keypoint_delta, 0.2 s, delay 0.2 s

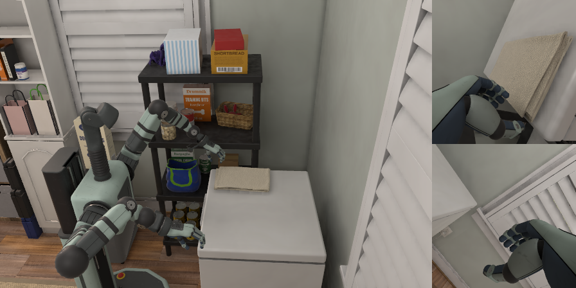R -106 940 896, 37 92 -8, 93 -37 1, 44, tips 12 11 105, 17 68 105, 4 68 105, -10 68 102. L -34 1054 1594, 15 98 12, -94 10 34, 43, tips 12 -11 104, 18 -67 105, 3 -68 105, -11 -68 102. Camera 1127, -2 51 86, 100 3 0

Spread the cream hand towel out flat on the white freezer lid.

R501500500504499501495502501t500500500i500500500m500499500r500500500 L531523495481498496470510491t500500500i500500500m500500500r500500500
